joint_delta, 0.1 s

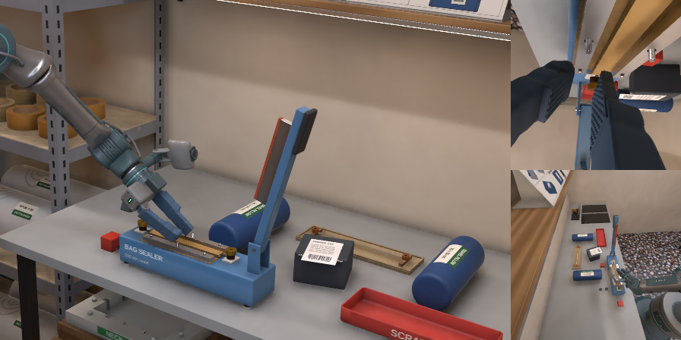R joints 33 19 120 -78 45 138, 387 -433 120, -8 -77 -63, 96 -24 17, 21. Torso joints 19. Base. Camera -1103 -1044 854, 90 27 -34, 31 -95 4

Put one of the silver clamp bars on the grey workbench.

R500507507486497519500
